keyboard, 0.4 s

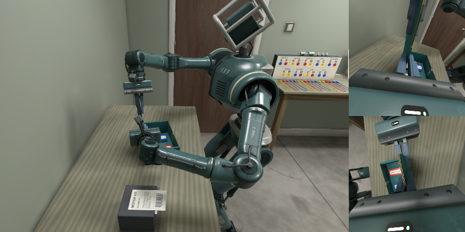R -129 395 740, 10 94 -33, -97 2 -24, 2. L -119 457 714, -23 18 96, 97 -1 23, 7. Base. Camera 635, 1 49 87, 100 -2 0

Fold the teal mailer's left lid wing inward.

R> a1 w5 z18 L> w1 x7
